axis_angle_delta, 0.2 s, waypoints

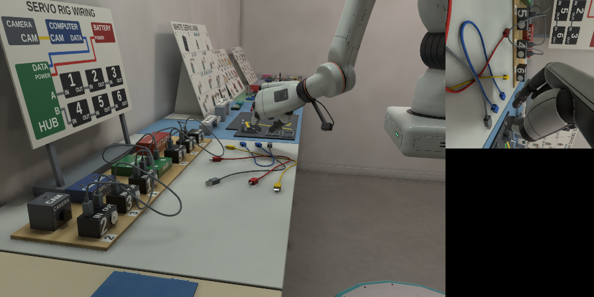R 543 -22 76, 25 -76 -60, 96 29 3, 3, tips 30 45 177, 29 88 178, 8 53 98, -14 52 85, -30 52 79. Base. Camera 407 1161 344, 22 -94 -28, -97 -23 1

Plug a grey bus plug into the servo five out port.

position: -1.6 -0.5 -0.6; rotation: 0.09 0.44 -0.89 5.0; gripper: 0.4; thumb: 0.0 0.0 0.0; ring: 0.0 -0.1 0.1; little: 0.1 0.0 0.0
base: 0.0 0.0 0.0
